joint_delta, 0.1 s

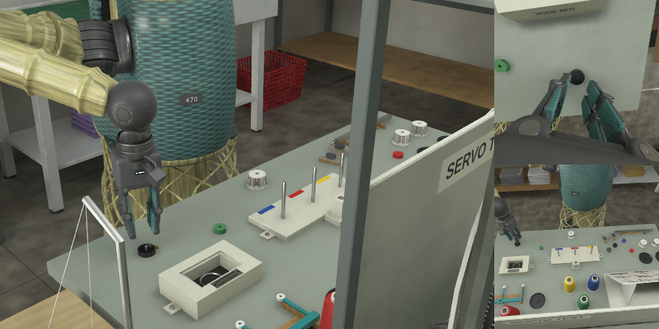R joints 126 51 52 120 106 73 59, 636 -229 63, 1 0 -100, 1 -100 0, 31. Torso joints 468. Camera 1599 -402 675, -83 33 -45, 36 93 1

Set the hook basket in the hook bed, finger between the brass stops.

R489495491502487484528495
